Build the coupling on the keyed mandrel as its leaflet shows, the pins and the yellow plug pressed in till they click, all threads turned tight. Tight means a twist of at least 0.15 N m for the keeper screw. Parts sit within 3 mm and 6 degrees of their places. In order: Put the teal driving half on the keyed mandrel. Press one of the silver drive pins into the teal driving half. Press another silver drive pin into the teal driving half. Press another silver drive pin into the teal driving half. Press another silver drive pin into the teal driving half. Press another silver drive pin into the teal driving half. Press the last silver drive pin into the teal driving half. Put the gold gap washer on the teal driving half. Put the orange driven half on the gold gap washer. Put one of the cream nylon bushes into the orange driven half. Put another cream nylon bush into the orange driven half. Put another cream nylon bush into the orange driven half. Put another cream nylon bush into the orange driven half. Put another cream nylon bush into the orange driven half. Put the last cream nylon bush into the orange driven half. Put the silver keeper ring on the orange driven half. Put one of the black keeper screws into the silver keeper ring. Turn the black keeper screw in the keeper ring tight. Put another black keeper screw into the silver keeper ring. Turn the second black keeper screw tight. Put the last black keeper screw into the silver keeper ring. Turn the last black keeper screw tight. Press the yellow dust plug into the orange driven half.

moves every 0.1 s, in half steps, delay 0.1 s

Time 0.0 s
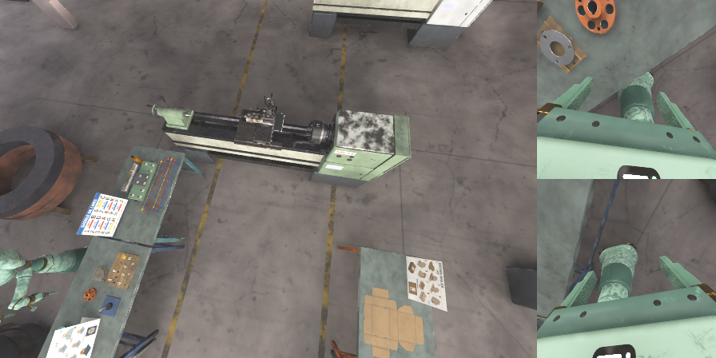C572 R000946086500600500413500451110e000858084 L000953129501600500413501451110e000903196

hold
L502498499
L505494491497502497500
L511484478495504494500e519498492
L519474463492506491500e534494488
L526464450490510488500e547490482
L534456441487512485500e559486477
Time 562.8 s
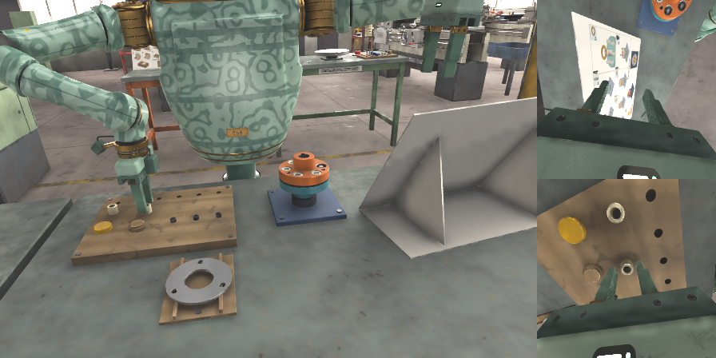C525 R426599428500600500501500600034e362513440 L581532423491600498487501599060e611497489

hold
hold
R500498500
R503488501
R510474503
R531464503
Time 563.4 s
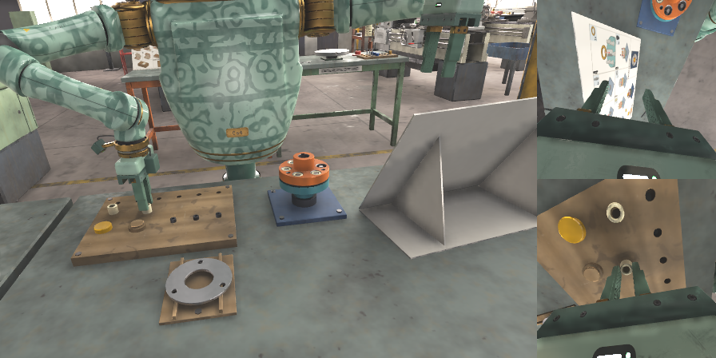C525 R426598428500600500501500600020e362513440 L581532423491600498487501599060e611497489

R556458506
R580458507
R595462507
R602466509
R603466510
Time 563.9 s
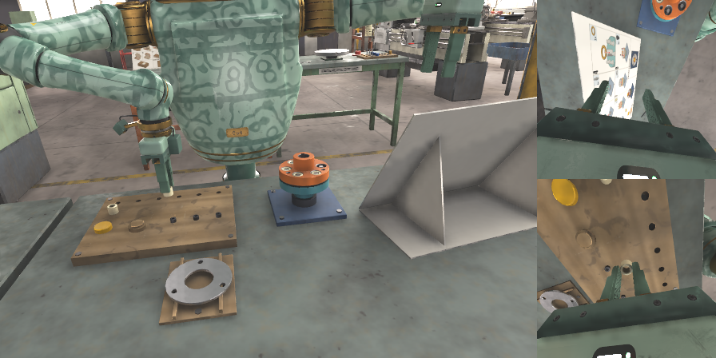C525 R443588429499600500501500600020e375510430 L581532423491600498487501599060e611497489

R603466510499500498500
R603466510
R602466509
R601466509
R601466511
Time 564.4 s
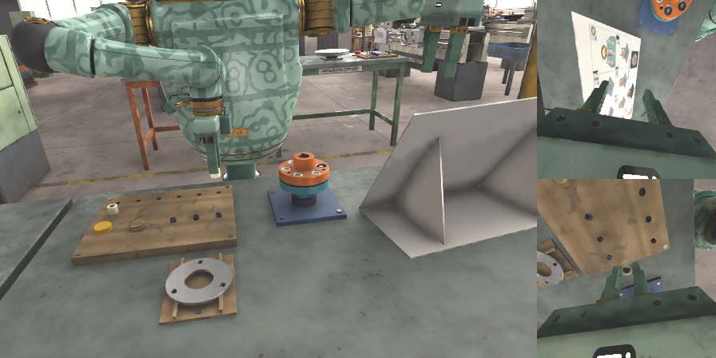C525 R471579432499600500501500600020e402509420 L581532423491600498487501599060e611497489

R603466510
R602468509
R602470509
R602478509
R605486510
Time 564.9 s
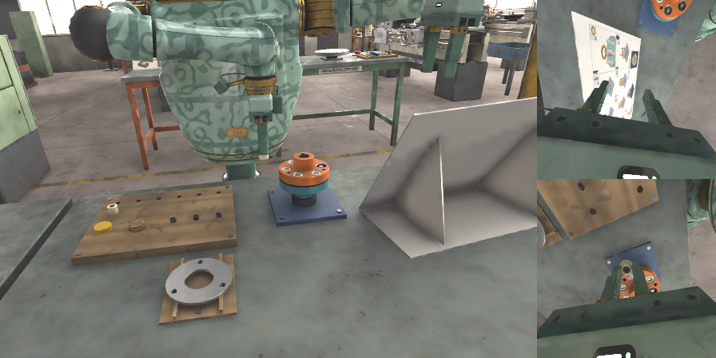C525 R502570435499600500501500600020e435505421 L581532423491600498487501599060e611497489

R604492508
R598498508
R578500506497500497500
R555502504
R528504500
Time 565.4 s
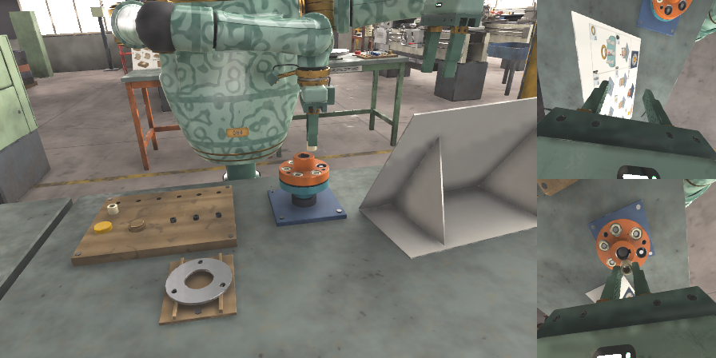C525 R525568437499600500501500600020e454504429 L582532423491600498487501599060e611497489

R508510499
R501522497
R500534500
R498534501
R498528501
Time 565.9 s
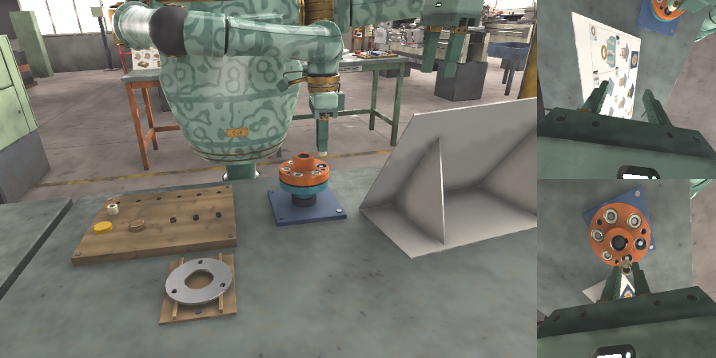C525 R529573437500600499501501600020e458507431 L581532423491600498487501599060e611497489

R498516501
R500504500
hold
hold
hold
R498504501
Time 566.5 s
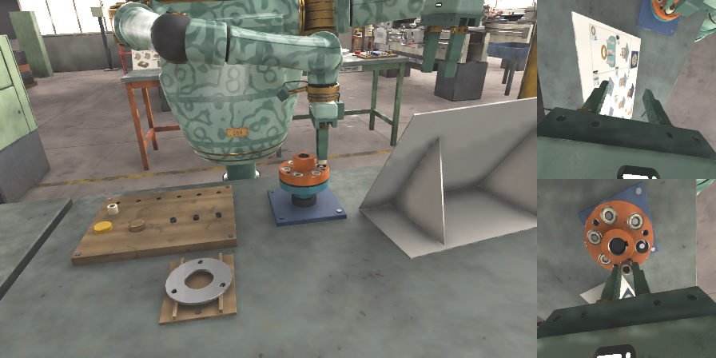C525 R529577437500600499501501600020e458510431 L581532423491600498487501599060e611497489

R499508503502500499500
R499510503e498516501
R498510501
R500510500
R500512500
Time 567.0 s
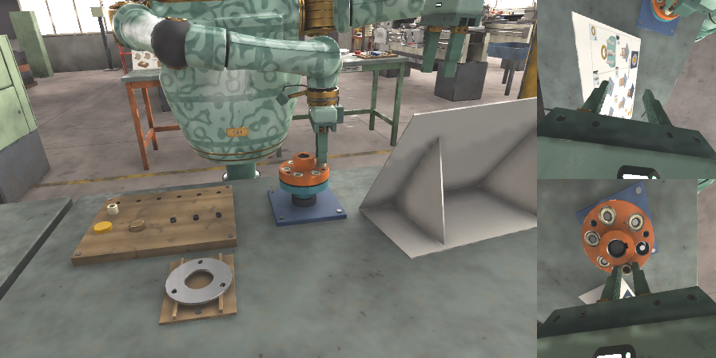C525 R529579437500600500501500600020e458512432 L581532423491600498487501599060e611497489

R501512502
R500510500
R498506501
R498504501
hold
